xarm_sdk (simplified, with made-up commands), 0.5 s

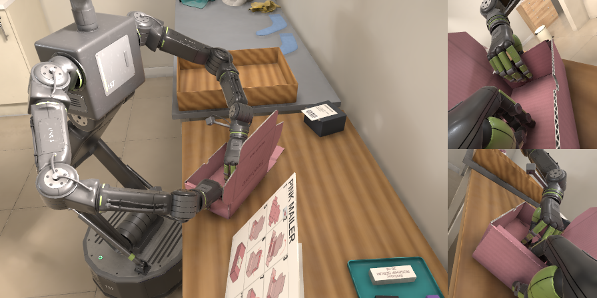R 485 -173 809, 0 28 -96, 3 96 28, 10, tips 15 37 124, 22 63 127, 4 60 127, -14 58 121, -25 57 108. L 501 -38 795, 6 -23 -97, -23 94 -24, 0, tips 11 -46 118, 27 -52 126, 3 -54 125, -12 -51 122, -27 -53 109. Base. Camera 855 -858 1639, -33 71 -62, 92 39 -3
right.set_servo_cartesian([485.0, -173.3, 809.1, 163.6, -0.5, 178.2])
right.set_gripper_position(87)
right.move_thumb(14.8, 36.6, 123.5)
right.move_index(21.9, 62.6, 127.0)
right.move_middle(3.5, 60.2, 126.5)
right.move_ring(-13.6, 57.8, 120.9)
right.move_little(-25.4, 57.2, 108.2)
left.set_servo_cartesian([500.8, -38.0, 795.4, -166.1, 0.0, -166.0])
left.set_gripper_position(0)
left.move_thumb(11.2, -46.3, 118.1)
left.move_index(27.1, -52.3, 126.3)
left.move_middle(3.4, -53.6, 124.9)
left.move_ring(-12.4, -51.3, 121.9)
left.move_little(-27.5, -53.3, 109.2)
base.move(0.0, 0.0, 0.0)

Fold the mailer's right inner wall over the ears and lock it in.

right.set_servo_cartesian([488.7, -180.3, 815.1, 162.9, 0.2, 176.6])
right.set_gripper_position(0)
right.move_thumb(17.0, 62.4, 113.0)
right.move_index(21.2, 55.1, 125.0)
right.move_middle(4.0, 53.1, 123.5)
right.move_ring(-10.9, 45.8, 115.0)
right.move_little(-22.5, 46.8, 104.1)
left.set_servo_cartesian([497.8, -30.3, 777.5, -168.0, -0.5, -166.0])
left.move_thumb(12.6, -54.5, 114.5)
left.move_index(23.8, -43.4, 122.9)
left.move_middle(4.1, -45.7, 123.3)
left.move_ring(-12.4, -52.1, 121.9)
left.move_little(-27.4, -53.2, 109.3)
